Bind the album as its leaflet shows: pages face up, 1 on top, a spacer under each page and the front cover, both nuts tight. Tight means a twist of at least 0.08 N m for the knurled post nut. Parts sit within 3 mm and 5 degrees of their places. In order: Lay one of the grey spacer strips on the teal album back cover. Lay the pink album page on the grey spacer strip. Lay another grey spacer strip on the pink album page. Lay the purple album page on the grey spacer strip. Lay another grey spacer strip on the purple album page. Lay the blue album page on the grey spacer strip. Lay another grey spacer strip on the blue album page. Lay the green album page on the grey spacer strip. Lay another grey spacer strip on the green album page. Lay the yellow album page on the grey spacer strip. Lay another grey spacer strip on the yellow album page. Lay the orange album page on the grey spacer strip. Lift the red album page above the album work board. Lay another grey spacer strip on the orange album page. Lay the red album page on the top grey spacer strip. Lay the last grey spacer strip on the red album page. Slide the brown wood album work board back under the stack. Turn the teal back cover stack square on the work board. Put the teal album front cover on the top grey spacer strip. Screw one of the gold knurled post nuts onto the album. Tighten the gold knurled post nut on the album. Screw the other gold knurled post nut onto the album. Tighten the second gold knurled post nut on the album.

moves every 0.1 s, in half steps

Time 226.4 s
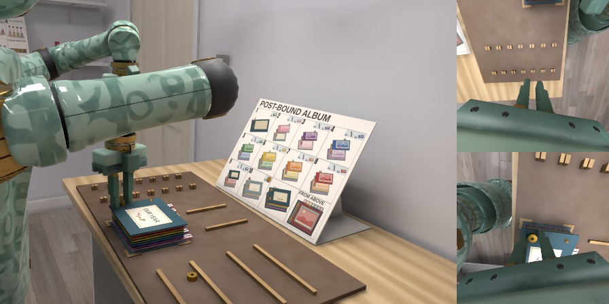C514 R447586456500600500553500585024e496513405 L437550509500600500403500475013e374515539

R500498500500390500500e496484502
R498498499500390500500
R498500499500390500500
R498498499500392500500
R498498499501392498500
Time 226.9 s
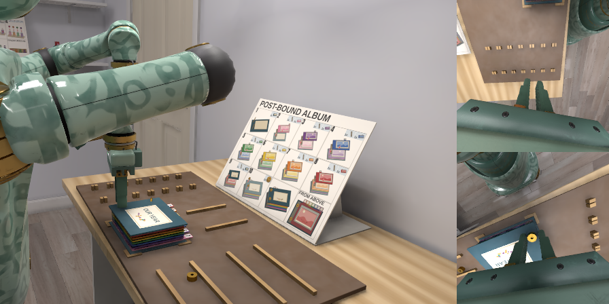C514 R447586456500600500456500590024e494508405 L437550509500600500403500475013e374515539

R500500500501390498500
R500500500500390500500
R500498500498394499500
R500498500500414500486
R498498499500484500500
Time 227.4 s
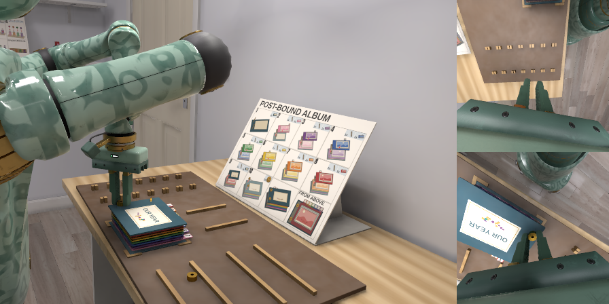C514 R447586456500600500403500524016e492504406 L437550509500600500403500475013e374515539

R498500499500558500500
R498500499500596500500
R498500499500608500500
R498500499500610500500e510524497
R498500499500610503500
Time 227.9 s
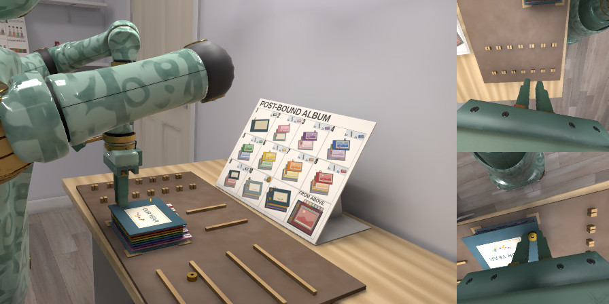C514 R447586456501600500459501591016e494507406 L437550509500600500403500475013e374515539

R498500499500610503500
R497500500500610500500
R497500500500610500500
R499500502502608501500
R498500503502608501500
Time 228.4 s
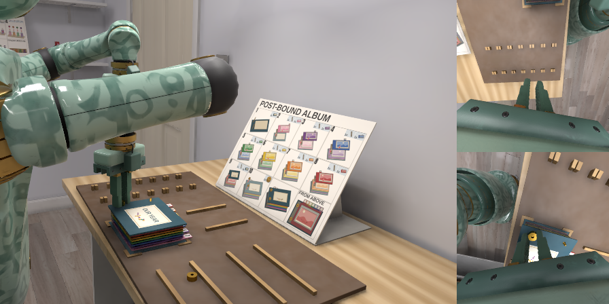C514 R447586455500600499557501582016e496513405 L437550509500600500403500475013e374515539

R498500503502610501500
R499500504502610501500
R499500504502610501500
R499500504502608501500e504534498
R499500504503610500500
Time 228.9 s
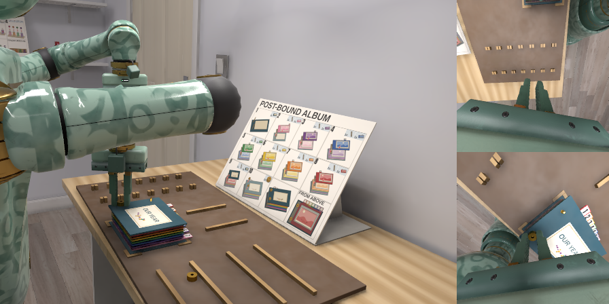C514 R447586455499600499600500494016e497519404 L437550509500600500403500475013e374515539

R500500503501610498500
R502500504500608500500
R502500504502610501500
R502500504503610500500
R503500502501610498500e501540498
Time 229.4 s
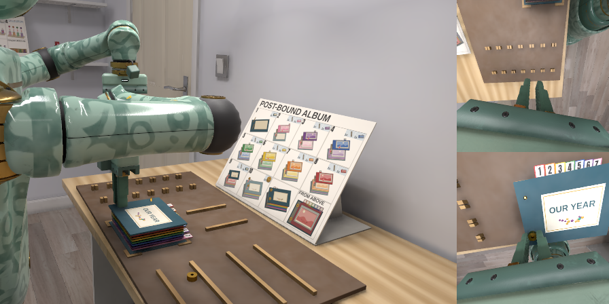C514 R446586456500600500547500412016e498527404 L437550509500600500403500475013e374515539

R503500502500610500500
R503502502500610500500
R504500501500608500500
R504502501501610498500
R504502501500610500500
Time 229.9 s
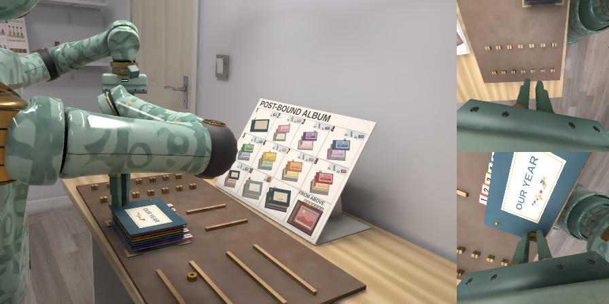C514 R446586456500600500449500414016e497537403 L437550509500600500403500475013e374515539

R504500501500606500500
R503500500500594500500
R503502500500558500500
R503500500500522500500
hold
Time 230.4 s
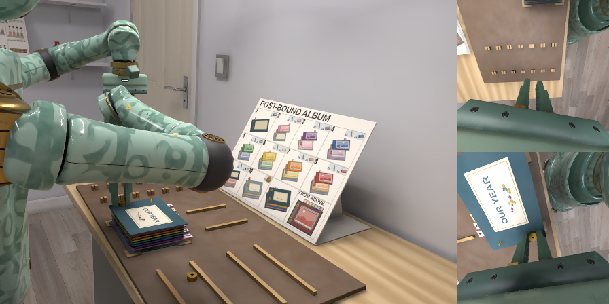C514 R447586456500600500411500454016e495543403 L437550509500600500403500475013e374515539

hold
R503500500501458498510
R501500498501416498508
R501500498500396500500
R500498500500390500500e506468499
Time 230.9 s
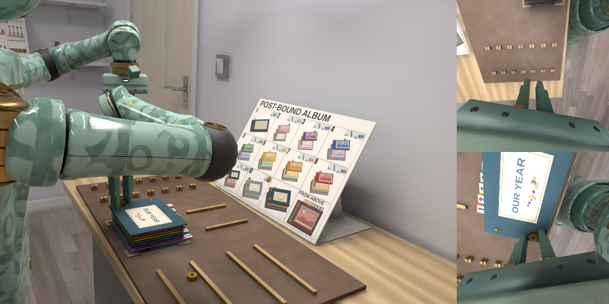C514 R447586456499600500444500417024e497538403 L437550509500600500403500475013e374515539

R500498500501390498500
R498498499501388498500
R498500499500390500500
R498500499500390500500
R500498500500390500500
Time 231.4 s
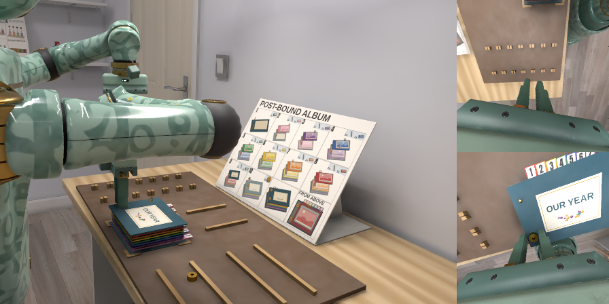C514 R447586456499600500553500415024e498529403 L437550509500600500403500475013e374515539

R500498497500390500500
R500498497500390500500
R500498500501390498500
R499498502501390498500e498476503
R498498499500390500500
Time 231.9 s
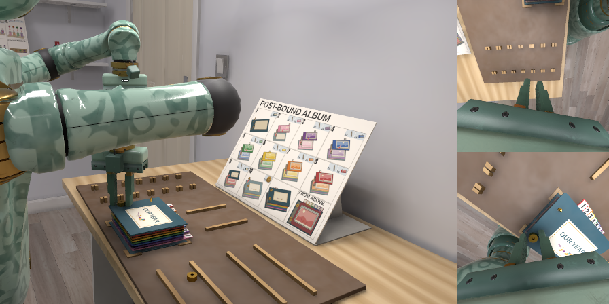C514 R447586456500600500600500491024e497520404 L437550509500600500403500475013e374515539

R500498497500390500500
R500498500500388500500
R500500500500390500500
R500500500500390500500
R498498499500390500500
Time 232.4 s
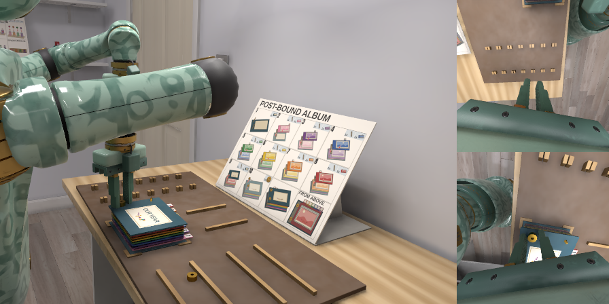C514 R447586456500600500550500587024e496513405 L437550509500600500403500475013e374515539

R498498499500390500500
R500498500500390500500
R500500500500392500500
R500498500500394500500
R498498499500412500486
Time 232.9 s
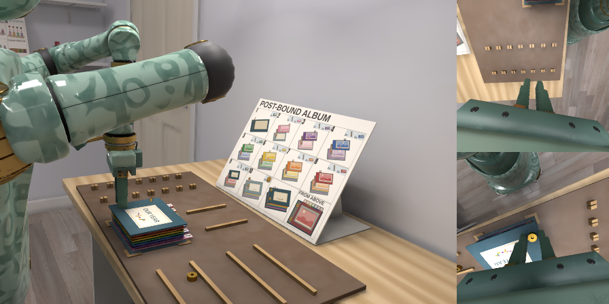C514 R447586456500600500454500589024e494507405 L437550509500600500403500475013e374515539

R498498499500480500500
R498500499500554500500
R498500499500592500500e506520499
R500500500500604500500
R500500500500608500500
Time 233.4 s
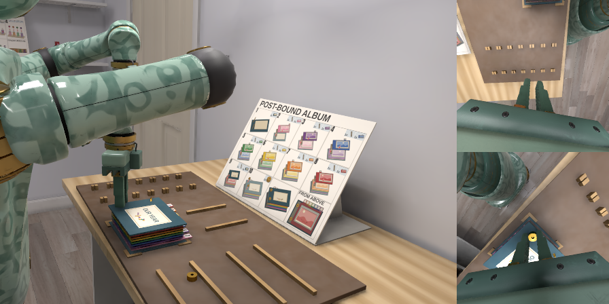C514 R447586456500600500511500599016e495509405 L437550509500600500403500475013e374515539

R500500500500606500500
R500500500502604501500
R500500500502604501500
R499500502500604500500e507530498
R499500502500604500500
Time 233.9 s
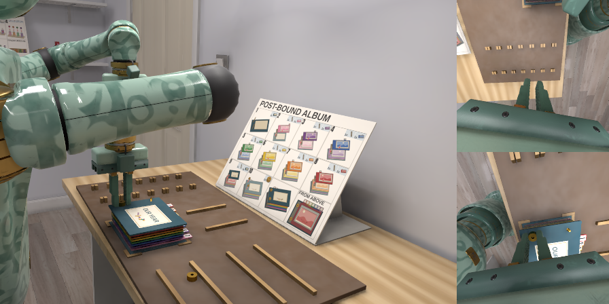C514 R447586456500600499588500547016e496515405 L437550509500600500403500475013e374515539

R500500500502606501500
R500500500502606501500
R500500500500604500500
R500500500500604500500
R502500501502604501500
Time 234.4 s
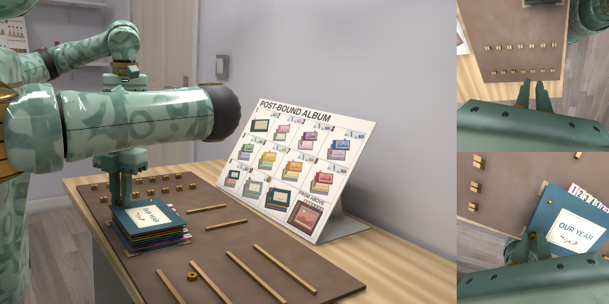C514 R447586456500600500588500452016e497522404 L437550509500600500403500475013e374515539

R502500501502606501500
R502500501500604500500
R502500501500606500500
R502500501500606500500e500538497
R501502498500606500504
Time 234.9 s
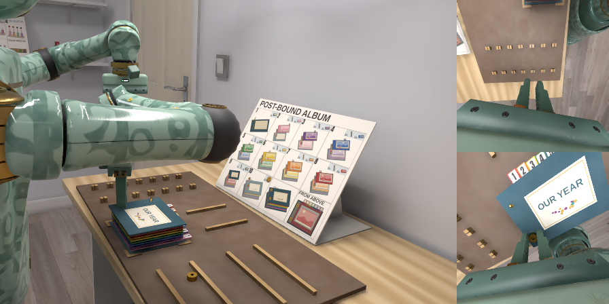C514 R447586456500600500519500402017e497531403 L437550509500600500403500475013e374515539

R498500499500602500500
R497500500500590500500
R499500502500554500500
hold
hold
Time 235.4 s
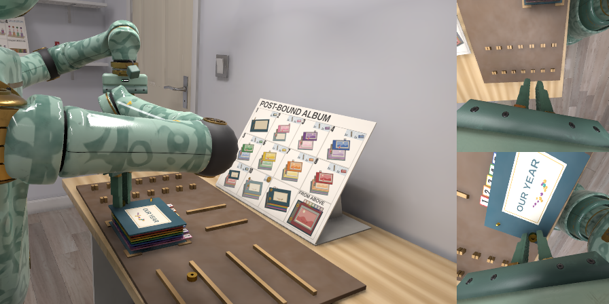C514 R447586456500600500458500409017e497537403 L437550509500600500403500475013e374515539

hold
R499500502502522501500
R499500502502544501500
R500500500501552498500
R500500500501548498500
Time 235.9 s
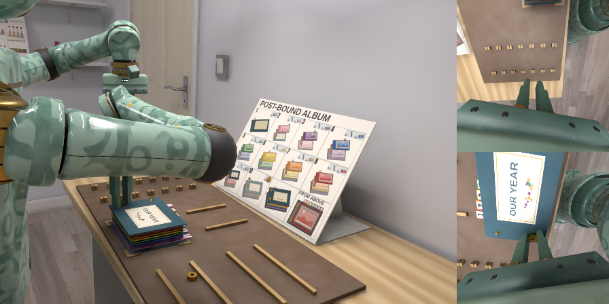C514 R447586456500600500433500426017e497539403 L437550509500600500403500475013e374515539

R497500500500530500500
R499500502500512500500
hold
hold
R499500502500498500510
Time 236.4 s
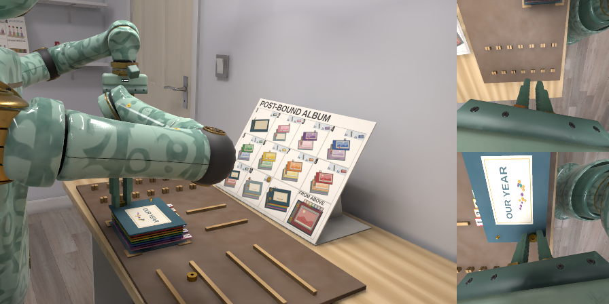C514 R447586456500600500426500433017e496540403 L437550509500600500403500475013e374515539

hold
R498500499
hold
R498498499
R498488499
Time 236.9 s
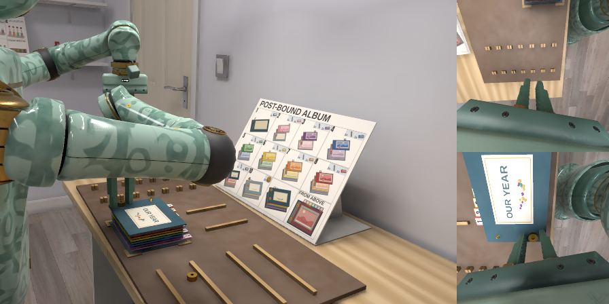C514 R447586456500600500426500432027e496540403 L437550509500600500403500475013e374515539

R498476499
R498474499
R500476500500492500500
R500486500500454500500
R500494500500414500500
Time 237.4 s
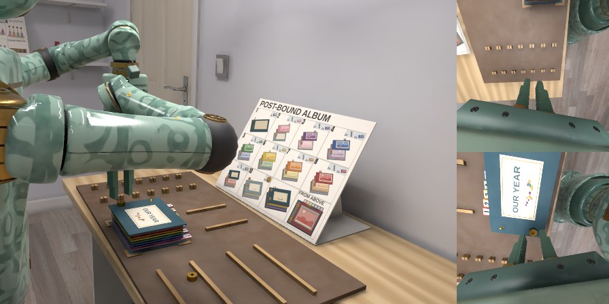C514 R447581456500600500444500417027e497535404 L437550509500600500403500475013e374515539

R498498499500394500500
R498498499500390500500e506472499
R498500499500390500500
R500500500500390500500
R500498500502390501500
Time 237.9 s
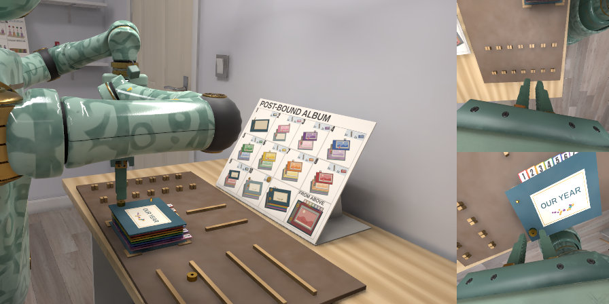C514 R447581456500600500542500409027e498527404 L437550509500600500403500475013e374515539

R500498497502396501500
R506496489501424498500
R513494482501452498500
R520496477500464500500
R519500474500464500500
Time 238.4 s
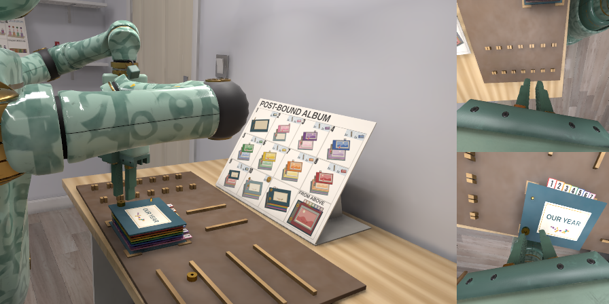C514 R449580453500600500583500444027e500520400 L437550509500600500403500475013e374515539

R519502474500464500500
R518502476500464500509
R519502474500462500500
R519502474500462500500
R519502474500462500500
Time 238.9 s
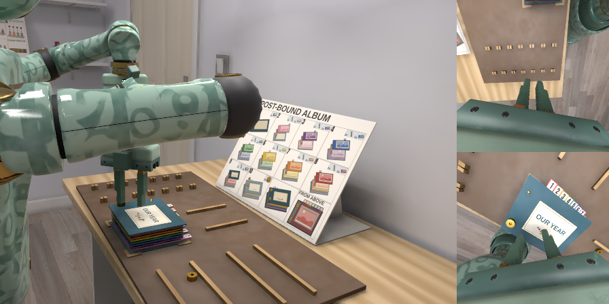C514 R455581445499600500598501480036e504518392 L437550509500600500403500475013e374515539

R519502474498464499500
R519502474498464499500
R519502474500464500500
R519500474500462500500
R521502476500462500500
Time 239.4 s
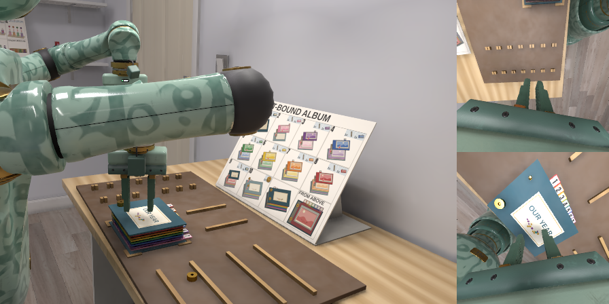C514 R461582439500600500599500515036e507515384 L437550509500600500403500475013e374515539

R519502474500462500500
R519502474500462500500
R519502474498464499500
R519502474498464499500
R519502474500462500500
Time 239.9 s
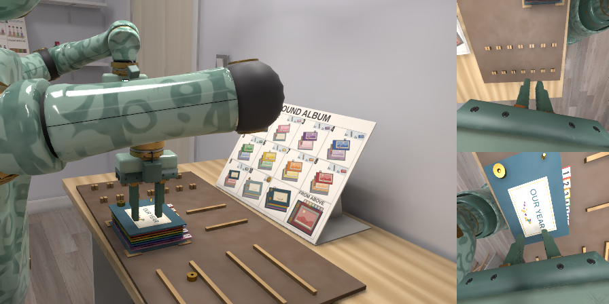C514 R466583432500600499587500549036e509513376 L437550509500600500403500475013e374515539

R519502474500462500500
R521502476500464500500
R519502474500464500500
R519502474500462500500
R519502474500462500500
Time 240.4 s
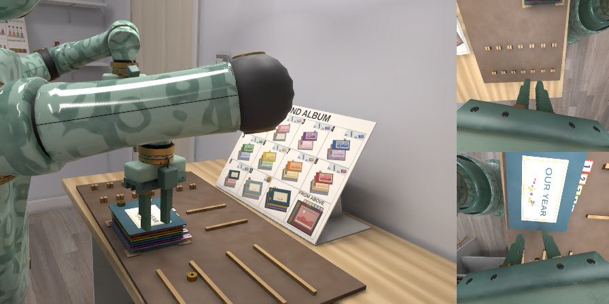C514 R472583425499600500565500576036e510511367 L437550509500600500403500475013e374515539

R519502474498462499500
R519502474498464499500
R520502477501464498500
R519502474501462498500
R519502474500462500500
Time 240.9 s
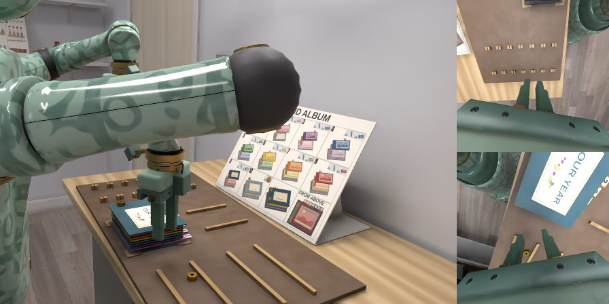C514 R477584418500600500534500594036e510509358 L437550509500600500403500475013e374515539

R519502474500462500500
R518502476498464499500
R519502474498464499500
R521500476500462500500
R519502474500462500500
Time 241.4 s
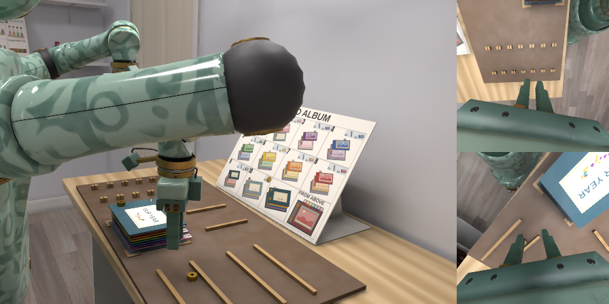C514 R483585412500600500499500600036e509507349 L437550509500600500403500475013e374515539

R519502474500464500500
R519502474498462499500
R519502474498462499500
R518502476500464500500
R517502478500466500500
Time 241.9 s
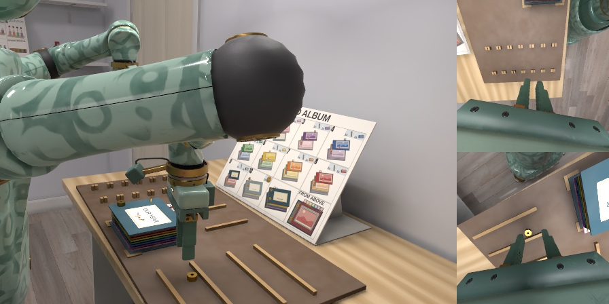C514 R488586405500600500465500594036e508507340 L437550509500600500403500475013e374515539

R516502479500470497500
R510500487500482497500
R504498495500494500500
hold
hold
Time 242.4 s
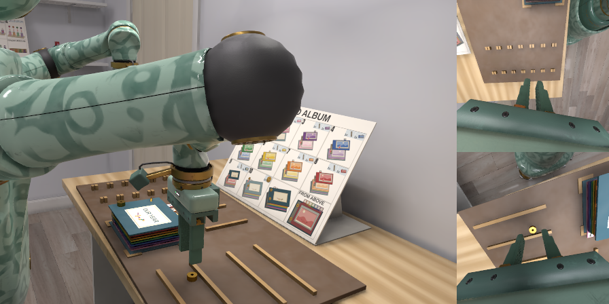C514 R490586403500600500455500589036e507507336 L437550509500600500403500475013e374515539

R503520502500500500490
R506540502
R506542499
R503534500
R500526500
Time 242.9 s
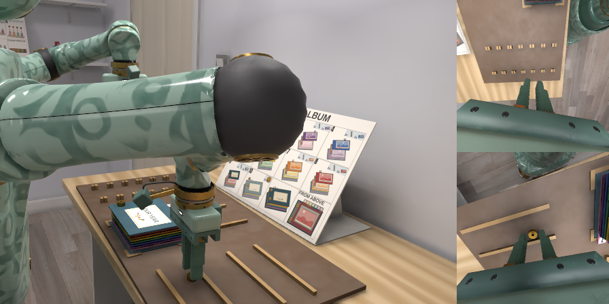C514 R491595403500600500455500589026e508511338 L437550509500600500403500475013e374515539

R500520500
hold
R498502499
hold
R500500500498500499484
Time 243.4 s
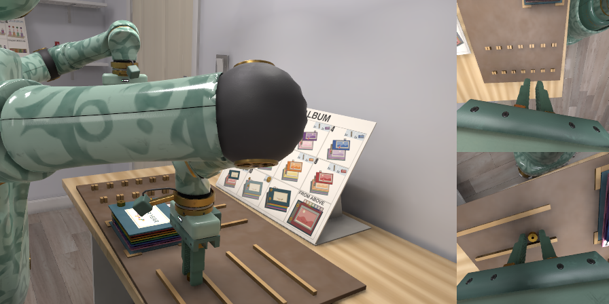C514 R491597403500600500455500589026e509513339 L437550509500600500403500475013e374515539

hold
R498498499500500500500
R498498499
hold
hold
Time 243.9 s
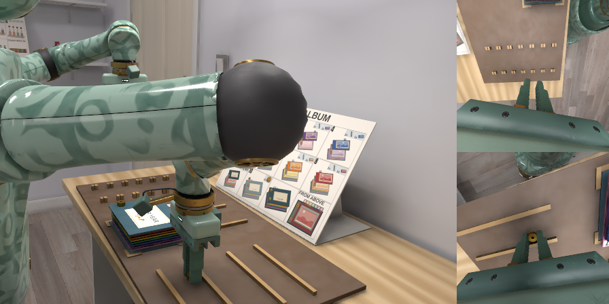C514 R491597403500600500455501589017e509512339 L437550509500600500403500475013e374515539

R498486503
R495460506500496500500
R488438526500488500500
R475428554500478500500
R466436575500468500500e501450581
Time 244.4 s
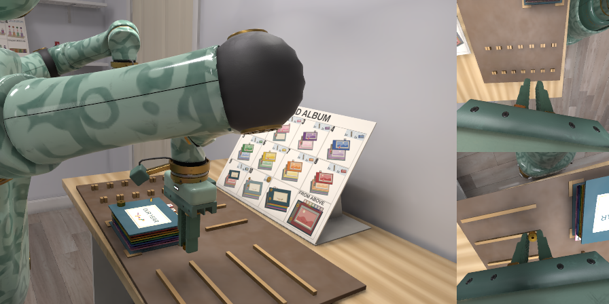C514 R488584412501600500444501583017e508506344 L437550509500600500403500475013e374515539

R462450587500462500500
R461468591500462500500
R459484592502462501500
R459496592502462501500
R459500592502462501500
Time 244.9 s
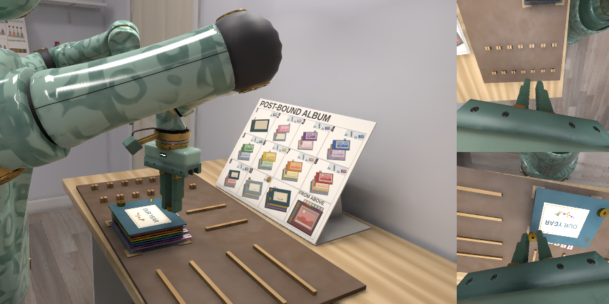C514 R478578434500600499421501561017e506499371 L437550509500600500403500475013e374515539

R460500593503462500500
R460502593503460500500
R460504593503460500500
R460508593502462501500
R463510582503466500500
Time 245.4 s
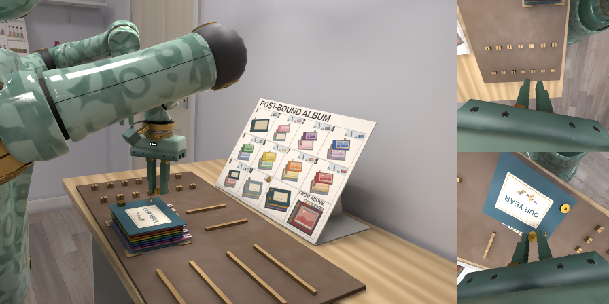C514 R466579461500600499403500526017e498501397 L437550509500600500403500475013e374515539

R471510566503472500500
R483508542501480498500
R494504518
hold
hold
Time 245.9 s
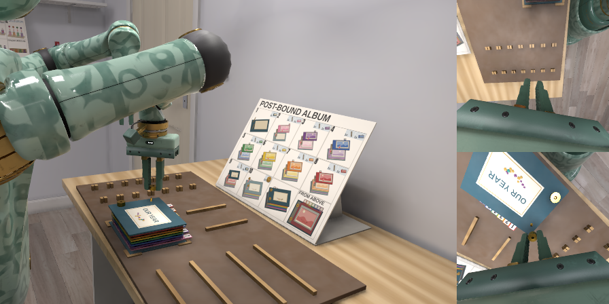C514 R463581468501600500401501514017e492503406 L437550509500600500403500475013e374515539

hold
hold
hold
R501500498
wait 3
R496502492
R496508485
R496510482
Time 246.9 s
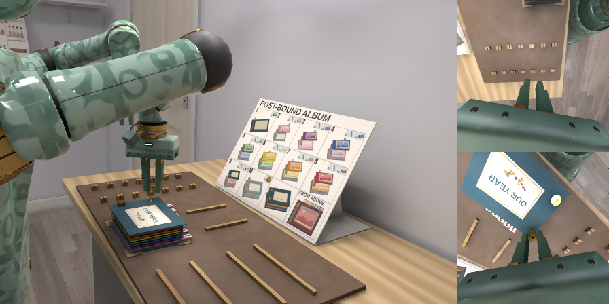C514 R463582467501600500401501515017e493504405 L437550509500600500403500475013e374515539

R496508485500500503500
R497508490
R498508496
R498508499
R500508500
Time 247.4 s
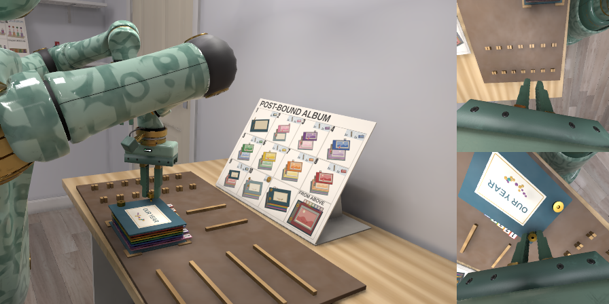C514 R462584465500600500401500515017e494505404 L437550509500600500403500475013e374515539

R500508500
R498506499
hold
R500502500
hold
hold
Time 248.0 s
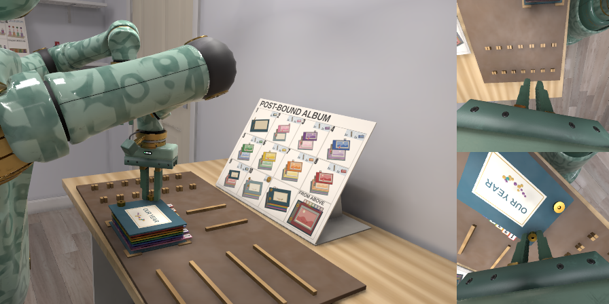C514 R462586465500600500401500515017e494506404 L437550509500600500403500475013e374515539

R500502500500542500500
R500502500500584500500
R500502500500602500500
R500502500500608500500
R500502500500610500500
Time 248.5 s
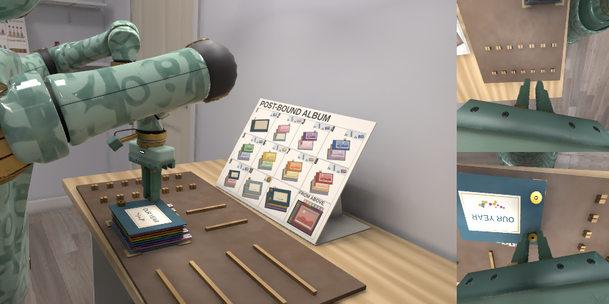C514 R462586465500600500433500574017e495507404 L437550509500600500403500475013e374515539

R500502500500610500500
R500502500502610501500
R500502500502610501500
R500502500499612502500
R500502500500610500500
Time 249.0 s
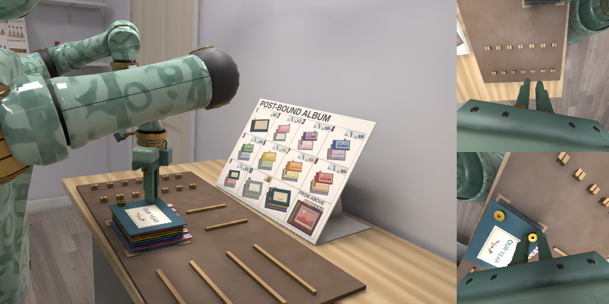C514 R462586464500600499529501596017e496510404 L437550509500600500403500475013e374515539

R500502500502610501500
R500502500502610501500e508526496
R500502500500612500500
R500502500500612500500
R502502501500610500500
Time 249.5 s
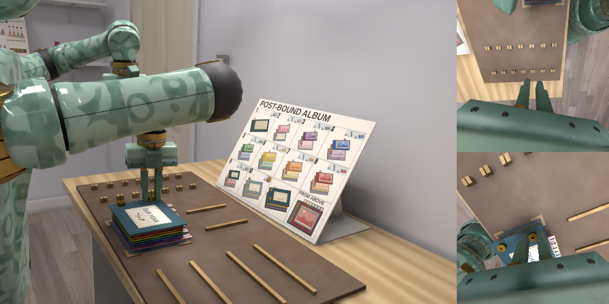C514 R462586464500600499594500535017e497515403 L437550509500600500403500475013e374515539

R502502501500610500500
R502502501500610500500
R503502500500612500500
R503502500500612500500
R503502500500612500500
